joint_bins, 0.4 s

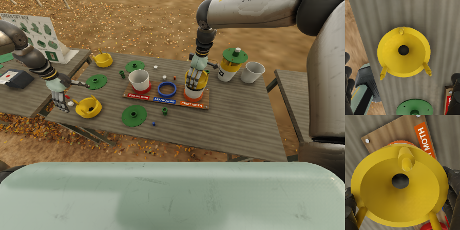R joints 113 14 -127 75 -65 29 0, 633 -134 159, 0 0 -100, -87 50 0, 126, tips 0 -81 142, 23 63 147, 0 66 147, -23 63 147. L joints 122 63 -136 85 -75 15 -95, 514 521 133, 0 0 -100, 92 -38 0, 126, tips 0 86 139, 23 -84 140, 0 -84 140, -23 -84 141. Torso joints 698. Base. Head 0 60. Camera 122 2 627, 50 0 -87, 0 -100 0

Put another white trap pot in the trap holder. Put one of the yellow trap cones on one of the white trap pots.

128 129 128 129 128 128 128 231 128 128 128 128 128 128 128 128 128 128 128 128 128 128 128 129 128 128 129 255 128 128 128 128 128 128 128 128 128 128 128 128 128 128 128 128 128 128
